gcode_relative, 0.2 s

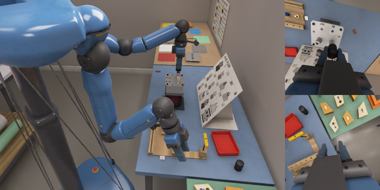R 242 -523 993, 19 -36 -91, -88 -47 0, 40. L 638 -115 1079, 0 0 -100, 71 70 0, 32. Base. Camera -190 -836 1650, 49 64 -59, 78 -62 -3

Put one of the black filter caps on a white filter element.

T2 G91 G1 X-0.9 Y-2.7 Z-4.8 A0.2 B0.1 C0.8 S0.0
